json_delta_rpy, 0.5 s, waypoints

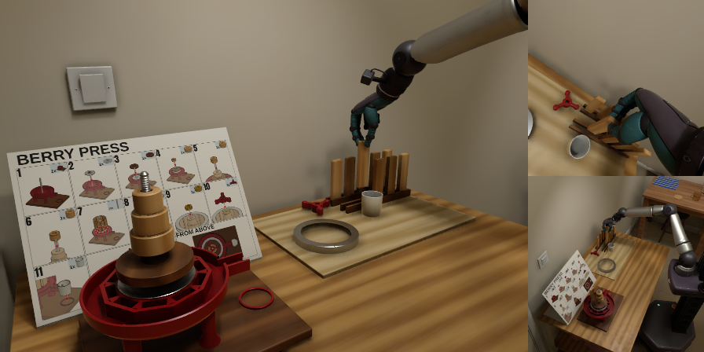R 637 -370 197, 0 0 -100, 95 -31 0, 7, tips 15 35 124, 23 57 125, 6 56 125, -9 40 58, -21 39 53. Base. Camera 187 526 402, 64 -71 -29, -75 -66 -3

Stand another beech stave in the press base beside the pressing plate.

{"arm": {"position": {"x": 9.9, "y": 118.2, "z": 71.3}, "rotation": {"roll": 0.0, "pitch": 0.0, "yaw": 3.6}, "grip": 0.00, "thumb": {"thumb_x": 2.2, "thumb_y": 16.6, "thumb_z": -5.9}, "index": {"index_x": -1.5, "index_y": -9.3, "index_z": -3.7}, "middle": {"middle_x": 0.0, "middle_y": -9.1, "middle_z": -4.1}, "ring": {"ring_x": -0.6, "ring_y": 2.7, "ring_z": -2.0}, "little": {"little_x": -0.4, "little_y": 1.9, "little_z": -1.7}}, "base": {"forward": -0.1, "left": -0.1, "turn_left": 0.0}}
